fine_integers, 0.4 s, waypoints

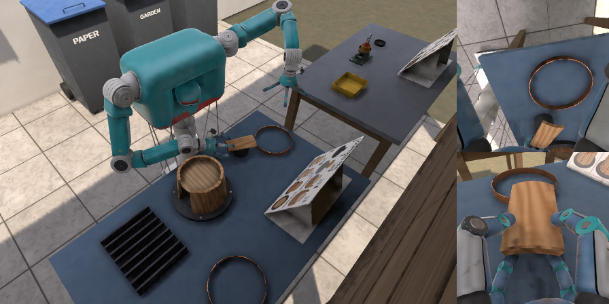R 317 40 67, 42 85 -32, 54 -52 -67, 57, tips 0 -35 123, 35 0 123, 0 35 123, -35 0 123. L 334 404 186, 0 0 -100, 78 62 0, 126, tips 0 105 99, 104 0 100, 0 -104 100, -104 0 100. Base. Camera 972 -570 1067, -48 44 -76, 67 74 1
31660,4039,6680,-19639,-3269,-8317,5703,0,-3511,12332,3532,0,12331,0,3533,12333,-3533,0,12317,33379,40401,18619,13665,28244,18,12610,0,10491,9897,10392,0,10039,0,-10401,10027,-10401,0,10027,0,0,0

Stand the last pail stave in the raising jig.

31654,4030,6672,-19641,-3271,-8318,4166,0,-2671,12330,2710,0,12329,0,2711,12331,-2718,0,12315,33371,40403,18620,13667,28246,17,12610,0,10452,9901,10522,0,9912,0,-10583,9814,-10585,0,9812,-13,-1,-1
